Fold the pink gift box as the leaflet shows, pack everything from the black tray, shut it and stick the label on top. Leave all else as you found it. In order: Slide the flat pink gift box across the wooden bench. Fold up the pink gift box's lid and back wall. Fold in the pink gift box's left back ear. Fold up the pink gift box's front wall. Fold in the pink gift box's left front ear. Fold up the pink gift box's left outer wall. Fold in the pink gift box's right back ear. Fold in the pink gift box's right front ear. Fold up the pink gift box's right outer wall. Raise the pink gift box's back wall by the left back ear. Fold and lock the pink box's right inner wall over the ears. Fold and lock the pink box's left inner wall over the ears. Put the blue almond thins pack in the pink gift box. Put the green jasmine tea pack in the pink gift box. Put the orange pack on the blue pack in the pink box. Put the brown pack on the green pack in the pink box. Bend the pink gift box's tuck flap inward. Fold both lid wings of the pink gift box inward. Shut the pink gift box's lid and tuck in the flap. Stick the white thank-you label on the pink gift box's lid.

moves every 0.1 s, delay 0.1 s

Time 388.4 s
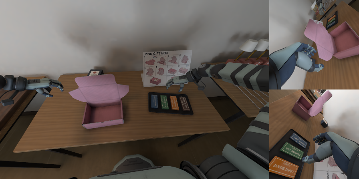C549 R561624353494600501404494527067t513500604i518579605m503579605r489580603e599542287 L392602329517598513422521442044t513489604i518432605m503432605r490431602e380545242

R459530501500492498500
R462528501500492498500
R468523500500493498500
R477517499500496499500
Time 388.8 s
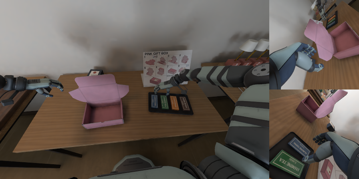C549 R544636354498600500401498515067t513500604i518579605m503579605r489580603e588547298 L392602329517598513422521442044t513489604i518432605m503432605r490431602e380545242

R488508499501498499500
hold
R501499499
hold
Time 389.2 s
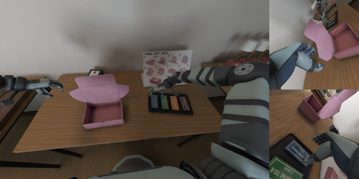C549 R538641354500600500401500511067t513500604i518579605m503579605r489580603e584549302 L392602329517598513422521442044t513489604i518432605m503432605r490431602e380545242

hold
hold
hold
R502500500
hold
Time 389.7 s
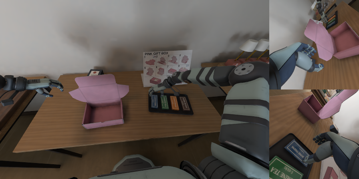C549 R538641354500600500401500511067t513500604i518579605m503579605r489580603e584549302 L392602329517598513422521442044t513489604i518432605m503432605r490431602e380545242

hold
hold
R501509498
R502520498
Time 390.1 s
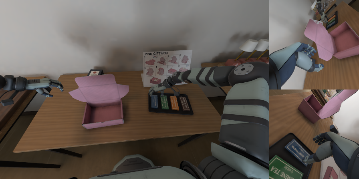C549 R538641354500600500401500511067t513500604i518579605m503579605r489580603e584549302 L392602329517598513422521442044t513489604i518432605m503432605r490431602e380545242

R503531499
R504536500
R503534499500500501500e499527508
R502526499e500524506
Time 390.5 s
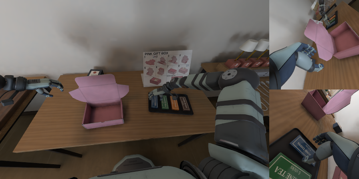C549 R540655354500600500401500511067t513500604i518579605m503579605r489580603e583557305 L392602329517598513422521442044t513489604i518432605m503432605r490431602e380545242

R501519499
R500514498
R500508499
hold
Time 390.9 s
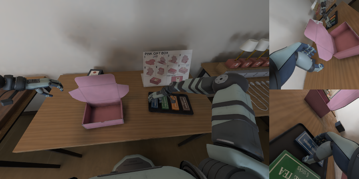C549 R540662354500600500401500511067t513499604i518579605m503579605r489580603e582564307 L392602329517598513422521442044t513489604i518432605m503432605r490431602e380545242

hold
Rt500502500i500498500m500498500r500499500
Rt500506500i500494500m500495500r500496500
Rt500509500i500491500m500491500r500493500
Rt500512500i500490500m500488500r500490500
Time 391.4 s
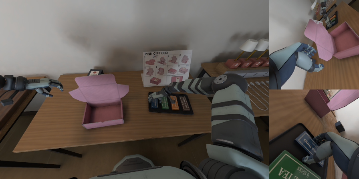C549 R539662354499600500401499511064t513500604i518575605m504577605r489577603e582564308 L392602329517598513422521442044t513489604i518432605m503432605r490431602e380545242

Rt500513500i500495500m500488500r500489500
Rt500512500i500495500m500495500r500496500
Rt500506500i500495500m500495500r500496500
Rt500503500i500499500m500499500r500495500
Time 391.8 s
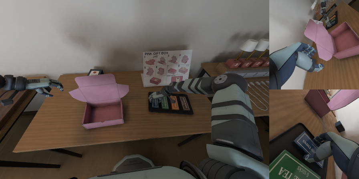C549 R540662355500600500401500511048t513506604i518567605m504567605r489568603e582564308 L392602329517598513422521442044t513489604i518432605m503432605r490431602e380545242

Rt500508500i500497500m500497500
Rt501515499i500495499m500497499r500498499
Rt501517499i500494499m500496499r500498499
Rt501518498i500493499m500496499
Rm500496499
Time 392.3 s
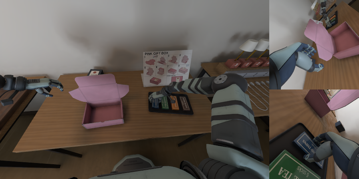C549 R540662355500600500401500511046t513507604i518565605m504566605r489565602e582564308 L392602329517598513422521442044t513489604i518432605m503432605r490431602e380545242

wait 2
R500491498
R501478498
R501462499
R499453497
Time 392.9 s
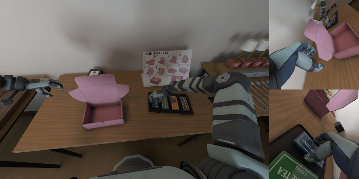C549 R540658354500600500401500511045t513508604i518566605m504566605r489565602e583561306 L392602329517598513422521442044t513489604i518432605m503432605r490431602e380545242

R491450492500498500500 L501499498
R481456486500497500500
R469468479500495499500t499516498m500495499
R460481474500494499500e488483498
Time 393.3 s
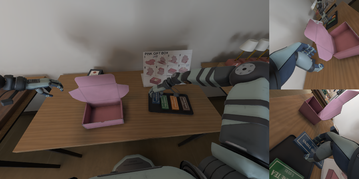C549 R535639351499600500400499509045t514508604i518566605m504566605r489565602e583547301 L392602329517598513422521442044t513489604i518432605m503432605r490431602e380545242

R456489471499493500500
R456492471499493501500
R454494472500493501500
R453495474500494500500
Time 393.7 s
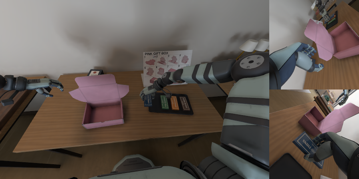C549 R518634340500600500400500499045t513508604i518566605m503566605r489566602e578541301 L392602329517598513422521442044t513489604i518432605m503432605r490431602e380545242

R452495477500494500500
R451496479500495500500
R450497482500496501500
R449497485500497501500
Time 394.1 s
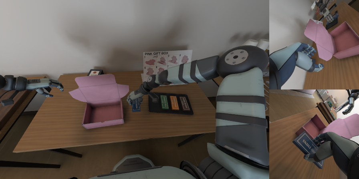C549 R498632331500600500400500491045t513508604i518566605m503566605r489566602e565538303 L392602329517598513422521442044t513489604i518432605m503432605r490431602e380545242

R448497488500498501500
R448498489500498500500
R448498490500498500500
R448499490e461513503
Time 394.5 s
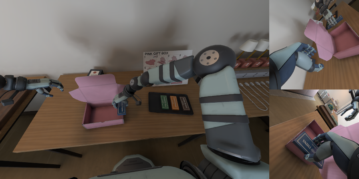C549 R475631326500600500401500487045t513508604i518566605m503566605r489566602e549539305 L392602329517598513422521442044t513489604i518432605m503432605r490431602e380545242

R448498490500499501500
R449499490500498501500
R450505491
R454514494
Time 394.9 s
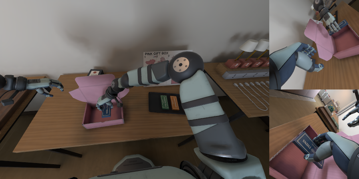C549 R453631322500600499401500485045t513508604i518566605m503566605r489566602e533544305 L392602329517598513422521442044t513489604i518432605m503432605r490431602e380545242

R467529499500499501500
R482542502
R493548503
R499546501
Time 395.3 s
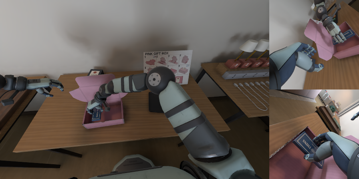C549 R439642322500600499401500483045t513508604i518566605m503566605r489566602e519557305 L393602329517598513422521442044t513489604i518432605m503432605r490431602e381545242

R501536499
R502525499
R501517499
R501513499
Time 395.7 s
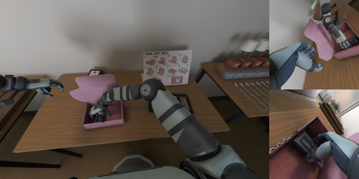C549 R438658322500600499401500483045t513508604i518566605m503566605r489566602e515569305 L393602329517598513422521442044t513489604i518432605m503432605r490431602e380545242

R501507499501500500500
hold
hold
hold
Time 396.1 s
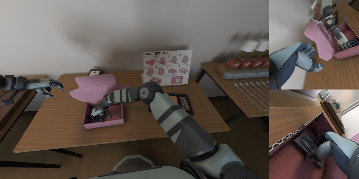C549 R438662322500600500401500483045t513508604i518566605m503566605r489566602e514572305 L393602329517598513422521442044t513489604i518432605m503432605r490431602e380545242

hold
Rt499512499i499494500m500496500r501498500
Rt500504500i500498500m500499500r500499500
Rt500499500i501500500m500500499r500501500
Ri500501500m500501500
Rm500501500r500501500
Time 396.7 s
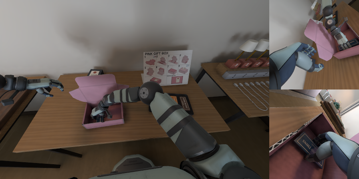C549 R438662322500600500401500483047t513507604i518566605m503566605r489566602e514572305 L393602329517598513422521442044t513489604i518432605m503432605r490431602e380545242

Rt500499500i500501500m500501500r500501500
Rt500497500i500503500m500503500r500503500
Rt500494500i500508500m500507500r500508500
Rt500497500i500507500r500508500
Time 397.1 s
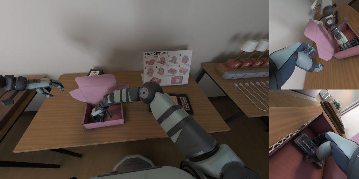C549 R438662322500600500401500483051t513505604i518568605m503568605r489568602e514572305 L393602329517598513422521442044t513489604i518432605m503432605r490431602e380545242

Rt499500500
R502498499t500502500m500502500
R502488499
R501475498
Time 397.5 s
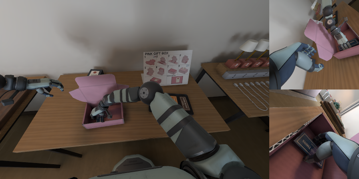C549 R438662322500600500401500483059t513503604i518575605m503574605r489576602e514572305 L393602329517598513422521442044t513489604i518432605m503432605r490431602e380545242

R501461498
R503450497e510466499
R507445496e515462498
R513447495e519462497
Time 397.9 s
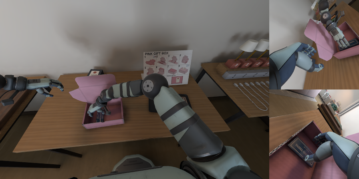C549 R438647322500600500401500483059t513503604i518575605m503575605r489576602e517560305 L393602329517598513422521442044t513489604i518432605m503432605r490431602e381545242

R528460499
R543475503500501500500
R553489506500502500500
R556497508500502500500
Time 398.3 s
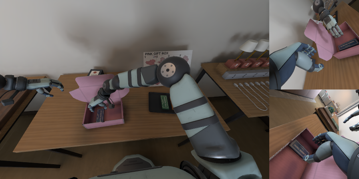C549 R449630322500600500401500484059t513503604i518575605m503575605r489576602e529545305 L393602329517598513422521442044t513489604i518432605m503432605r490431602e381545242

R557501508
R557502509500502499500
R557502509e542496500
R557502509500502500500
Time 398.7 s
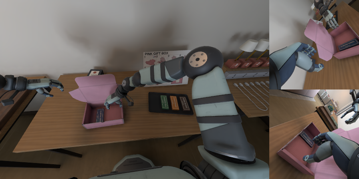C549 R472630325500600500401500487059t513503604i518575605m503575605r489576602e547539305 L392602329517598513422521442044t513489604i518432605m503432605r490431602e380545242

R557503509499502500500
R557503511500502500500t500499500i500501500m500501500r500501500
R555504513500503500500t500497500i500504500m500504500r500503500
R555505515500503499500
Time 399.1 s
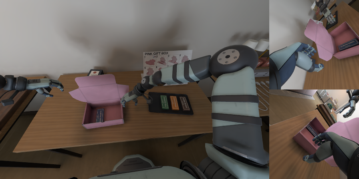C549 R495631330499600500401499490059t513503604i518575605m503575605r489576602e564538303 L392602329517598513422521442044t513489604i518432605m503432605r490431602e380545242

R555506517500504499500
R555507519500504500500
R553508519500504500500
R553508520500504500500
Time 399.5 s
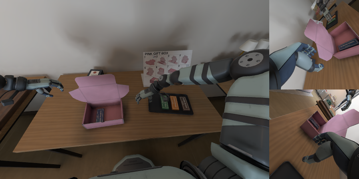C549 R517634337499600500400499495065t513501604i518579605m503579605r489578602e578540300 L392602329517598513422521442044t513489604i518432605m503432605r490431602e380545242

R553508521500505499500e522513495
R553508521500505499500
R552508520500504500500
R549508518501504500500
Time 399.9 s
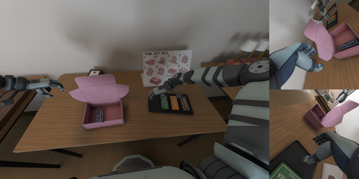C549 R539638346500600500400500502065t513501604i518579605m503579605r489578602e587545298 L392602329517598513422521442044t513489604i518432605m503432605r490431602e380545242

R541507515501504500500
R530505511500503500500
R516502505
R506500501
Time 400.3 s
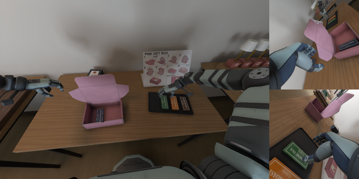C549 R556641352499600500400499507065t513501604i518579605m503579605r489578602e592550297 L392602329517598513422521442044t513489604i518432605m503432605r490431602e379545242

hold
hold
hold
hold
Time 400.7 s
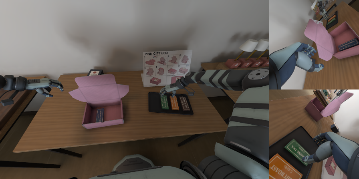C549 R558641353499600500400499507065t513501604i518579605m503579605r489578602e592550297 L392602329517598513422521442044t513489604i518432605m503432605r490431602e380545242

R500509499
R501521499
R502532499
R502535499
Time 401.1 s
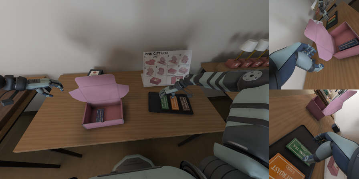C549 R558647353500600500400500507065t513501604i518579605m503579605r489579602e592553299 L392602329517598513422521442044t513489604i518432605m503432605r490431602e380545242

R501532498
R500526498
R500520499
R500515499
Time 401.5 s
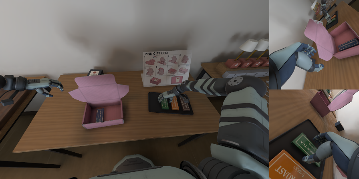C549 R558660352500600500400500507065t513501604i518579605m503579605r489579602e590562302 L392602329517598513422521442044t513489604i518432605m503432605r490431602e380545242

R500508499
hold
hold
Rt500503501i500498500m500498501r500499500
Rt500507500i500495500m500494500r500495500
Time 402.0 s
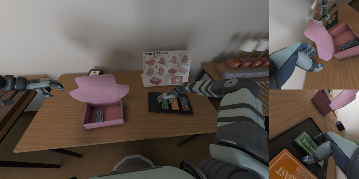C549 R558662353500600500400500507066t513500604i518579605m503578605r489578602e590565304 L392602329517598513422521442044t513489604i518432605m503432605r490431602e380545242

Rt500510500i500492500m500491500r500492500
Rt500512500i500490500m500488500r500490500
Rt499513500i500490500m500489500
Rt500507500i500498500m500499500r500495500
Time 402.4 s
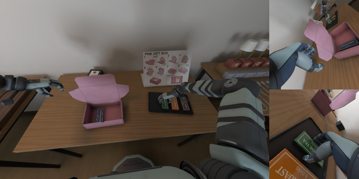C549 R558662353500600500400500507051t513505604i518569605m504569605r489569602e590565304 L392602329517598513422521442044t513489604i518432605m503432605r490431602e380545242

R501502498t500512500i500495500m500499500r500496500
Rt501517498i499493499m500498499
hold
Rt501517498i500493499m500497499r501497499
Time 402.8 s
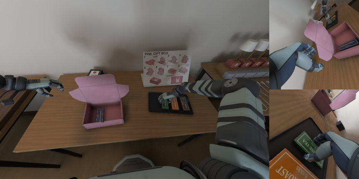C549 R558662353500600500400500507046t513508605i517567605m503567605r489566602e590565304 L392602329517598513422521442044t513489604i518432605m503432605r490431602e380545242

Rt501517498i500492499m500496500
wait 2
R501490498
R501477498
R500460499
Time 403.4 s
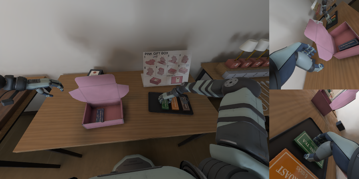C549 R558661353500600500400500507045t513509604i518566605m503567605r490566602e590564303 L392602329517598513422521442044t513489604i518432605m503432605r490431602e380545242

R497450497
R487449493500499500500e502467486
R474457488500498500500
R461470483500496500500
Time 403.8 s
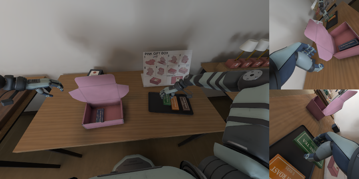C549 R556643352499600500400499507045t513509604i518566605m503567605r490566602e592551298 L392602329517598513422521442044t513489604i518432605m503432605r490431602e380545242

R452484480500495499500
R448492479499495500500
R448495478499496500500
R448495478500496500500
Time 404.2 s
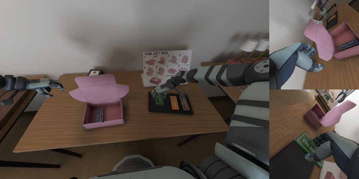C549 R537634344500600500400500501045t513509604i518566605m503567605r490566602e586542297 L392602329517598513422521442044t513489604i518432605m503432605r490431602e380545242

R448495478500495501500
R447495479500495501500t499516498m500496499r500498500e476498510
R448496480500496500500
R447496481500496500500
